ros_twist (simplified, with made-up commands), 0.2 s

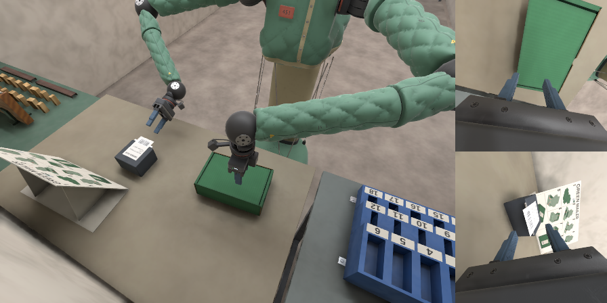R 704 -435 103, 95 -3 -31, 31 -1 95, 58. L 815 37 178, -1 0 -100, -100 -6 0, 50. Base. Camera 1186 187 781, -56 -30 -77, -43 90 -3

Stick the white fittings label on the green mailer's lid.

right_twist: {linear: {x: 0.150, y: -0.009, z: -0.048}, angular: {x: 0.01, y: 0.01, z: -0.04}}
right_gripper: {position: 0.030}
left_twist: {linear: {x: -0.003, y: 0.000, z: 0.002}, angular: {x: 0.00, y: 0.00, z: 0.00}}
left_gripper: {position: 0.050}
cmd_vel: {linear: {x: 0.000, y: 0.000}, angular: {z: 0.00}}
